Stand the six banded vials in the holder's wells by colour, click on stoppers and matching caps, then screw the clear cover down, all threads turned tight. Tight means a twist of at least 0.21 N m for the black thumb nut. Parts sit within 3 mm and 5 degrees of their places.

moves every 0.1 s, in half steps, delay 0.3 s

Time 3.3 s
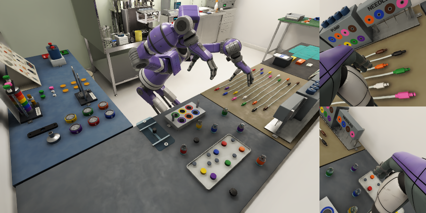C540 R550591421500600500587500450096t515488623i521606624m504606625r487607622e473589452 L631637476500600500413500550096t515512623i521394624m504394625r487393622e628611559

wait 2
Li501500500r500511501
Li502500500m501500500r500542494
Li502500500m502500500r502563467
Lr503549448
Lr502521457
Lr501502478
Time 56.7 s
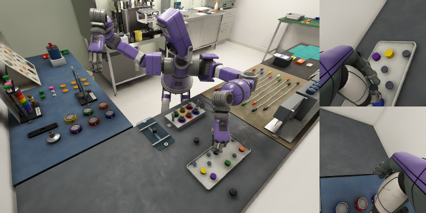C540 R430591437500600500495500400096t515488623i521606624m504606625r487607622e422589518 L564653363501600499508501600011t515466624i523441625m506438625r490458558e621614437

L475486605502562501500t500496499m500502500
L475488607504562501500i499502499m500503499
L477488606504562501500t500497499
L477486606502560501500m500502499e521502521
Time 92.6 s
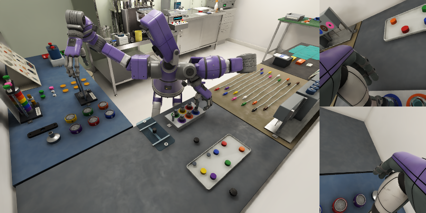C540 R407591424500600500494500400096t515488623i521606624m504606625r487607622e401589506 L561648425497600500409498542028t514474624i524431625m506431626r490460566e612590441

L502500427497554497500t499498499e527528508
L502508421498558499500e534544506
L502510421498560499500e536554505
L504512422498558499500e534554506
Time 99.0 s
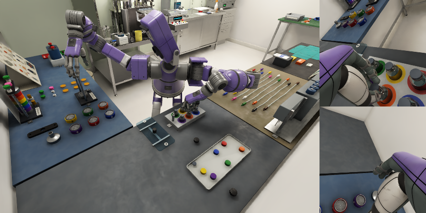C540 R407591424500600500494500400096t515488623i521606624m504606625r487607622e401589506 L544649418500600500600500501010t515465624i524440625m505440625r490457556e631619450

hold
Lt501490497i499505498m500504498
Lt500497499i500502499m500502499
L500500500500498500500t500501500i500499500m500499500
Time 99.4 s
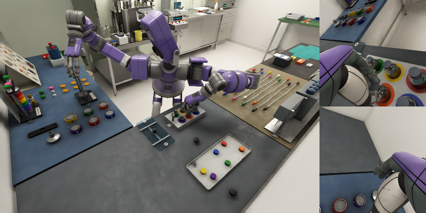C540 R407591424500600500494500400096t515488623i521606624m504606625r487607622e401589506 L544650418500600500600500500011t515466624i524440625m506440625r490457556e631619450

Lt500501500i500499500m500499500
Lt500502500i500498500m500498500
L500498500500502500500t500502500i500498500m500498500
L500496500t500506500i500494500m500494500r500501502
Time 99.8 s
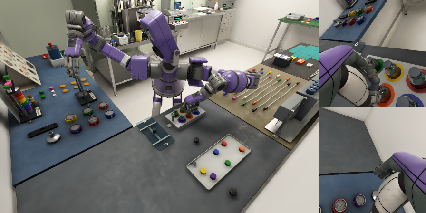C540 R407591424500600500494500400096t515488623i521606624m504606625r487607622e401589506 L544650418500600500600500501013t515467624i524439625m506439625r490457556e631619450

L500490500t500506500m500494500r500501505
L500482500t500505500r500501505
L494482500i500498500r500501506
L486486498i500499501r500501505
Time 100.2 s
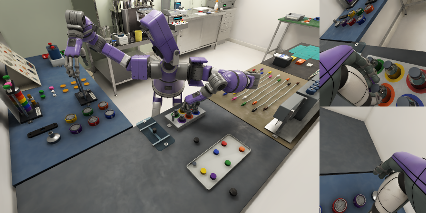C540 R407591424500600500494500400096t515488623i521606624m504606625r487607622e401589506 L544650418500600500600500501019t515470624i524436625m506436625r490457556e631619450

L476492497m500499501r500501504
L470498497
L473506498
L484512499r500500501
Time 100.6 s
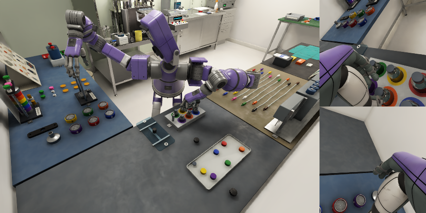C540 R407591424500600500494500400096t515488623i521606624m504606625r487607622e401589506 L542646418500600500600500501028t515475624i524431625m506431625r490459564e629617447

L494516500
L497518501
L500520500t500501501
L500526500
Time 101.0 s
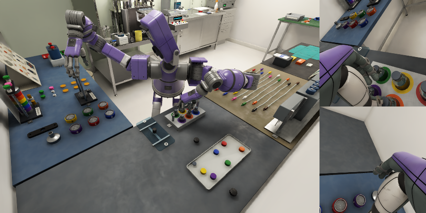C540 R407591424500600500494500400096t515488623i521606624m504606625r487607622e401589506 L538647418501600500600499501029t515475624i524431626m506430626r490460566e627617445

hold
hold
hold
L503504484499498502500t501505501i499496500m500496500
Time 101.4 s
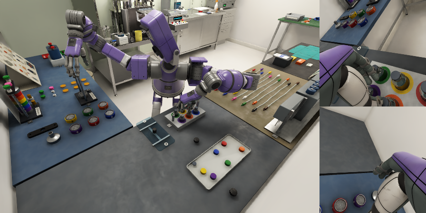C540 R407591424500600500494500400096t515488623i521606624m504606625r487607622e401589506 L537648418501600500600499501029t515475624i524431626m506430626r490460566e626617444

L503486463500494500500t501506501e492486493
L504482434499486502500t499507501
L506490414499480504500t499502500
L510502396499474502500t499499500
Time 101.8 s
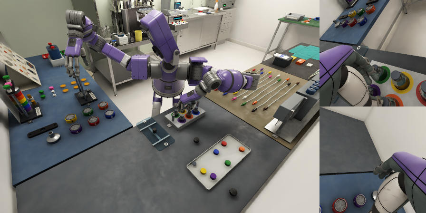C540 R407591424500600500494500400096t515488623i521606624m504606625r487607622e401589506 L538648417502600500600498501030t516475624i524430626m506430626r490460566e626617444

L511506386497472501500
L509506385497472501500e468494469
L509506385497472501500e466492468
L509504383498472499500e458496462
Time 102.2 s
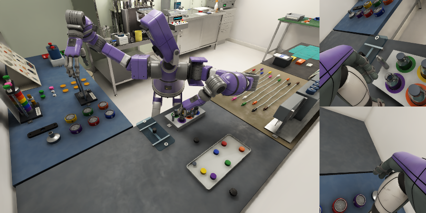C540 R407591424500600500494500400096t515488623i521606624m504606625r487607622e401589506 L539646400501600500599499515039t515481625i523427626m506427626r490460566e622616439

L509506385498472499500e452498460
L507506385498472499500e447496460
L508506389497474501500e445494462
L508506395497476501500
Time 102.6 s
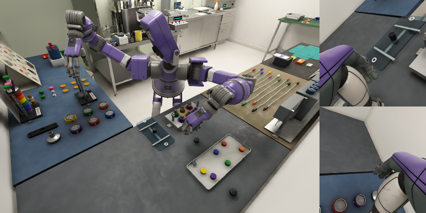C540 R407591424500600500494500400096t515488623i521606624m504606625r487607622e401589506 L541648376501600500594499534038t515480625i523427626m506427626r490460566e615615432

L508510408498478499500
L503516436498484499500
L501518463
L501512484498496499500
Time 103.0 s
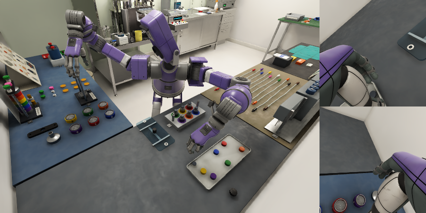C540 R407591424500600500494500400096t515488623i521606624m504606625r487607622e401589506 L542649353500600501586500551038t515480625i523427626m506427626r490460566e603615424

hold
hold
hold
Li500499500
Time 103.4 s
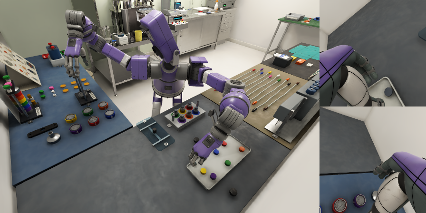C540 R407591424500600500494500400096t515488623i521606624m504606625r487607622e401589506 L543653343500600500582500557038t515480625i523427626m506427626r490460566e596617420

Lt500503500i500495501m500504497
Lt500513501i498484502m499518487
Lt500524500i495475500m499527469
Lt500527498i494475497m500523461
Lt500520497i494484496m501511468
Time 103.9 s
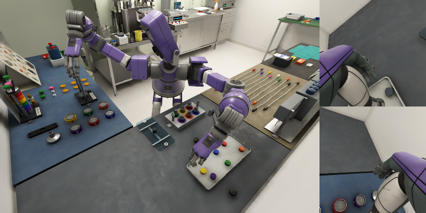C540 R407591424500600500494500400096t515488623i521606624m504606625r487607622e401589506 L543652343500600500582500558039t515480625i523426626m506428625r490460566e596616420

hold
Lm500501494
Lm500499495
Lt501498501i500503501
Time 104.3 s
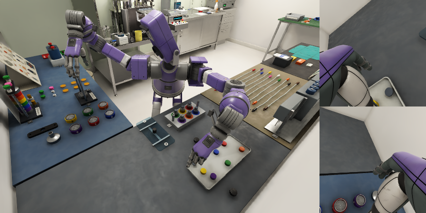C540 R407591424500600500494500400096t515488623i521606624m504606625r487607622e401589506 L543652343500600500582500558067t515509624i517396625m506457583r490460566e596616420

Lt501492502i500508502
L500500500500498500500t500488501i500511501
Lt500487501i500512501
Li500511500
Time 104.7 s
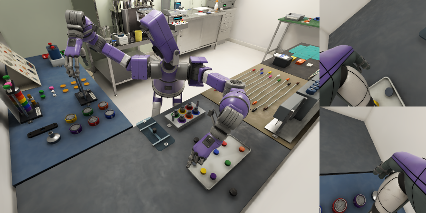C540 R407591424500600500494500400096t515488623i521606624m504606625r487607622e401589506 L543652343500600500582500558071t515512623i515395624m506456575r490460566e596616420

Li500512500
Lt500497498i500511499
Lt500492499i500511500
Lt500490500i500512500
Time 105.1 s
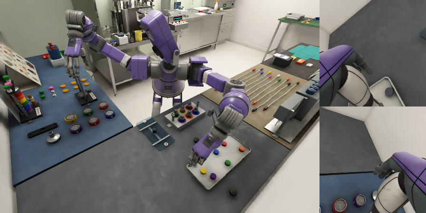C540 R407591424500600500494500400096t515488623i521606624m504606625r487607622e401589506 L543652343500600500581500558049t515497626i515410626m506456574r490460566e596616420

Lt500489500i500511500
L498502499t500489500i500505500
L497514503t500490500i500504500
L493526508499502502500t500494500i499500500
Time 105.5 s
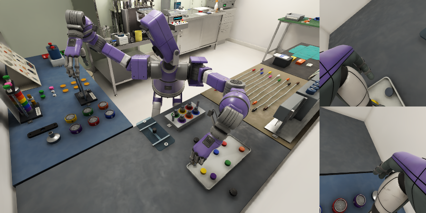C540 R407591424500600500494500400096t515488623i521606624m504606625r487607622e401589506 L543652343500600500581500558034t515490624i515425626m506456574r490460566e596616420

L494540511t500498499i500507499r500500499
L496544507t500499500i500501500r500501500
L496540505t500499500i500501500r500501500
L497528501t500494499i500504499m500500499r500500499
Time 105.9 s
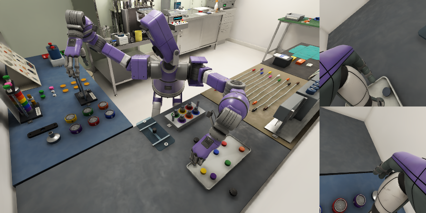C540 R407591424500600500494500400096t515488623i521606624m504606625r487607622e401589506 L542655344500600500582500558019t515478625i515431625m506456574r490460566e597618420

L500514500t500497500i500499500m500500501r500499500
L500504500t500497500i500503500m500501500r500499500
Lt499500501i499497501m500500501r500500501
hold
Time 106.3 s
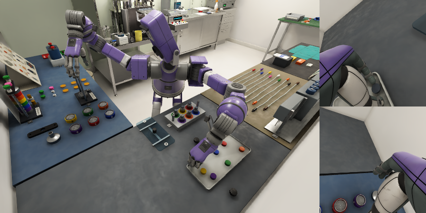C540 R407591424500600500494500400096t515488623i521606624m504606625r487607622e401589506 L541663345500600500582501558015t516475624i515434625m506456574r490460566e599622421

Lt500498500i500502500
Lt500494500i501506500
L502500501500498500500
Lt500498499i500503499
Lt500494498i500507498m500500498r500500498
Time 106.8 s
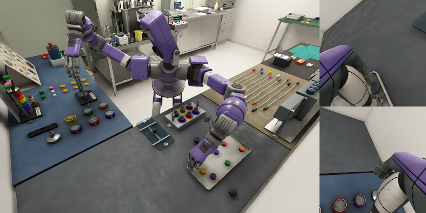C540 R407591424500600500494500400096t515488623i521606624m504606625r487607622e401589506 L541663345500600500582501558013t515473625i515434626m506456574r490460566e599622421

Lt501490497i501511497m500500497r500500497
Li502509497m500500497r500500497
L499498502m500500497r500500497
L497482510i501508497m500500497r500500497e505484504
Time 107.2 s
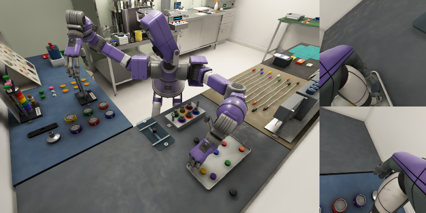C540 R407591424500600500494500400096t515488623i521606624m504606625r487607622e401589506 L542663345499600500581501558006t515469624i515439625m506456574r490460566e600622421

L497462524t500493499i500505499m500500497r500500497e515470511
L491454556500496500500t500496499i500502500m500500497r500500497e536466524
L488460586503492499500m500500497r500499498
L485466607503492499500i501505499
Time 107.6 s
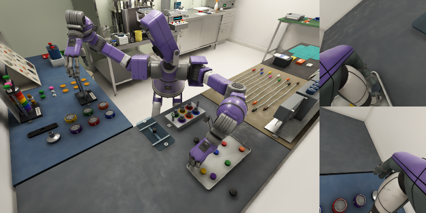C540 R407591424500600500494500400096t515488623i521606624m504606625r487607622e401589506 L541662346500600500581501558005t515468624i516440625m506456570r490460562e600621421

L484470617500492500500t501495499i501506498r500499500
L484472619500492500500t501494499i501507498r500499500e553476550
L484474619502490501500t501492498i501507498m500500499r500499499e541474544
L482474618502490501500t501491498i501508498m500499498r500499498e534478540
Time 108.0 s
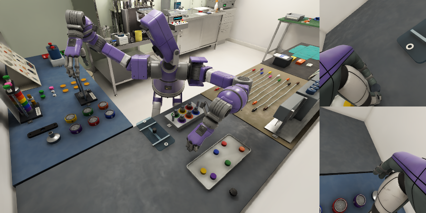C540 R407591424500600500494500400096t515488623i521606624m504606625r487607622e401589506 L539654362500600500579500562006t515468624i516439626m506456566r490459559e610615428

L482474616502492501500t501490497i501509497m500499498e527478536
L484476612503494499500m500500498r500499498e517488524
L486482598503494499500e512498514
L489496574502494501500m500500499
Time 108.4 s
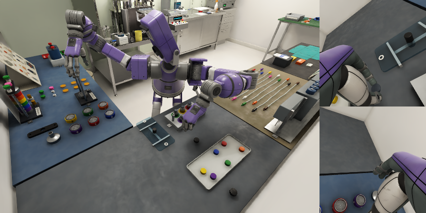C540 R407591424500600500494500400096t515488623i521606624m504606625r487607622e401589506 L536648387500600499574501567005t515468624i516439625m506455565r490458558e619610438

L494506546
L498508520
Lt501493498i501507498
Lt501496499i501504499r500500501
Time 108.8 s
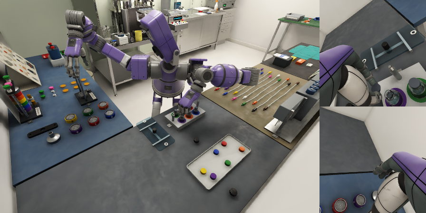C540 R407591424500600500494500400096t515488623i521606624m504606625r487607622e401589506 L533645407500600499571500571005t515468624i516440625m507455563r490457556e623609442

L500500500t500497499i500503499m500501502r500501502
L500502500m500501503r500501503
L500510500m500501503
L501518498m500500502r500501502
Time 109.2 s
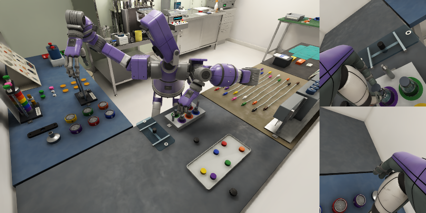C540 R407591424500600500494500400096t515488623i521606624m504606625r487607622e401589506 L533646410500600500571500571006t515468624i516439625m507455563r490457556e623609443

L503520499
L502516501
L500508500
hold
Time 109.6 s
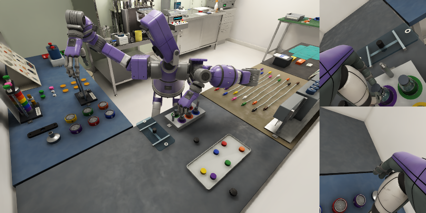C540 R407591424500600500494500400096t515488623i521606624m504606625r487607622e401589506 L533648410500600500571500571006t515468624i515439625m507456566r490458559e623610443

hold
hold
L500500500501498498500t500498500i500502500
Lt500501500i500501500
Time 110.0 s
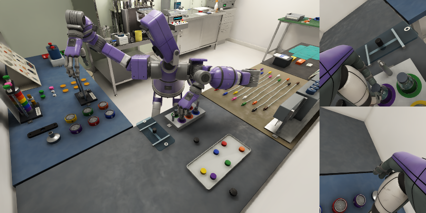C540 R407591424500600500494500400096t515488623i521606624m504606625r487607622e401589506 L533650410500600500571500571006t515468624i515439625m507456567r490459560e624611443

Li500499500
Lt500502500i500498500
Lt500502500i500497500
L500498500t500503500i500497500
L500492500t500505500i499495500m500500502r500501503
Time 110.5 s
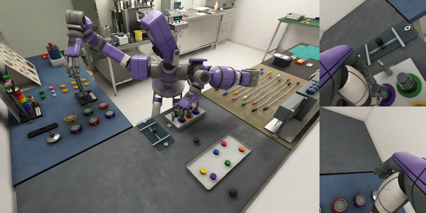C540 R407591424500600500494500400096t515488623i521606624m504606625r487607622e401589506 L533650410501600500570499571008t515470624i515438626m507456567r490459560e623611442

L498484499500502500500r500501504
L495484494i500497500m500500502r500501505
L492486491m500500502
L486492485m500500502r500500502
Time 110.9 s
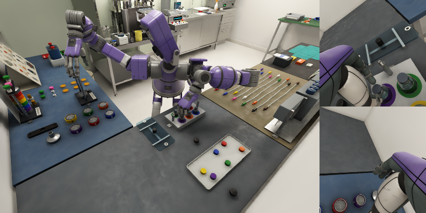C540 R407591424500600500494500400096t515488623i521606624m504606625r487607622e401589506 L533649410501600500570499571013t515473624i515434626m507456567r490459560e623610442

L481498479m500500502
L483506482m500500502
L489512488m499500502
L495516494m499500502
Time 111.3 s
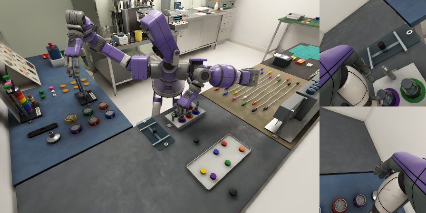C540 R407591424500600500494500400096t515488623i521606624m504606625r487607622e401589506 L531646408501600500571499571017t515475624i515431626m507456570r490460565e621609440

L499520497m500500502
L500524500m500500502
L500526500e506506502
L502526501e507504504
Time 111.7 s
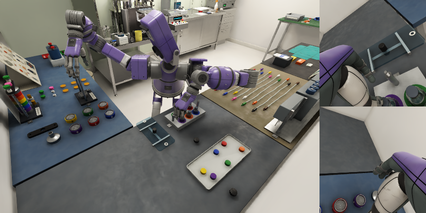C540 R407591424500600500494500400096t515488623i521606624m504606625r487607622e401589506 L529648405501600500571499571018t515476624i515431626m506456572r490460566e619609438

Lt501499501
L503526499
L501526498
L501526498499500502500
